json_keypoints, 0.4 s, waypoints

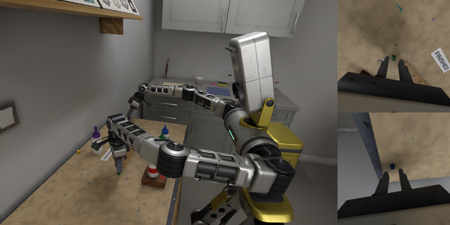R 634 -488 930, 46 4 -89, -7 100 0, 27. L 562 34 929, 1 0 -100, 44 -90 1, 27. Base. Camera 362 685 1481, 1 -91 -40, -100 -4 6
{"right": {"points": [579.4, -492.1, 1037.0, 636.2, -511.5, 930.4, 632.8, -464.2, 930.5]}, "left": {"points": [561.2, 34.3, 1049.2, 572.1, 12.7, 929.4, 551.4, 54.8, 929.1]}, "base": [0.0, 0.0, 0.000]}

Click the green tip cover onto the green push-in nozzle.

{"right": {"points": [579.4, -491.9, 1036.9, 636.2, -511.3, 930.4, 632.7, -464.0, 930.5]}, "left": {"points": [561.8, 34.9, 1026.1, 572.8, 13.4, 906.2, 552.1, 55.4, 906.0]}}
